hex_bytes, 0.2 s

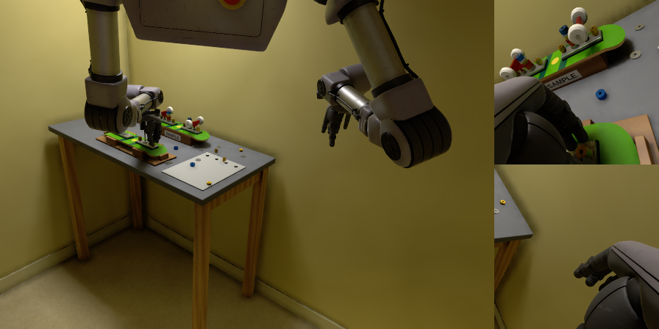R 285 342 979, 0 100 0, 9 0 100, 96, tips 15 -12 123, 26 105 124, 5 106 125, -16 106 122, -40 102 103. L -320 500 1211, 0 100 0, -21 0 -98, 16, tips 15 -31 124, 22 -62 125, 5 -62 125, -11 -40 64, -27 -38 58. Base. Camera 1348, 4 43 90, 100 -8 0

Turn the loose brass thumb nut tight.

800800800800800800000800800800800800800800800800800800800800800800800800800800800800D6680080080080080080080080080080280881280480080C800800800
